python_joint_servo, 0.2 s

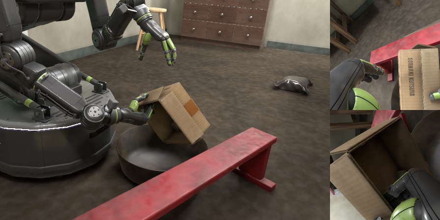R joints 5 -2 -13 54 113 -49 9, 429 48 312, 10 92 38, 76 17 -63, 11, tips 15 25 124, 21 53 126, 3 51 125, -12 48 121, -27 48 108. L joints 8 5 -25 126 -7 -97 23, 411 108 444, 0 0 -100, -100 0 0, 96, tips 15 12 123, 21 -106 124, 4 -106 125, -13 -107 122, -28 -104 102. Torso joints 17. Camera 849 -820 690, -35 85 -39, 91 41 6
right.servo_j([0.088, -0.041, -0.226, 0.935, 1.969, -0.852, 0.151])
right.gripper.move(0.011)
right.move_thumb(0.015, 0.025, 0.124)
right.move_index(0.021, 0.053, 0.126)
right.move_middle(0.003, 0.051, 0.125)
right.move_ring(-0.012, 0.048, 0.121)
right.move_little(-0.027, 0.048, 0.108)
left.servo_j([0.139, 0.093, -0.429, 2.193, -0.131, -1.692, 0.403])
left.gripper.move(0.096)
left.move_thumb(0.015, 0.012, 0.123)
left.move_index(0.021, -0.106, 0.124)
left.move_middle(0.004, -0.106, 0.125)
left.move_ring(-0.013, -0.107, 0.122)
left.move_little(-0.028, -0.104, 0.102)
torso.move(0.017)

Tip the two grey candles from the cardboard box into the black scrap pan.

right.servo_j([0.134, -0.078, -0.204, 0.762, 2.149, -0.943, -0.042])
right.gripper.move(0.000)
right.move_thumb(0.015, 0.062, 0.109)
right.move_index(0.019, 0.028, 0.114)
right.move_middle(0.004, 0.044, 0.121)
right.move_ring(-0.011, 0.045, 0.120)
left.servo_j([0.137, 0.093, -0.429, 2.191, -0.131, -1.689, 0.404])
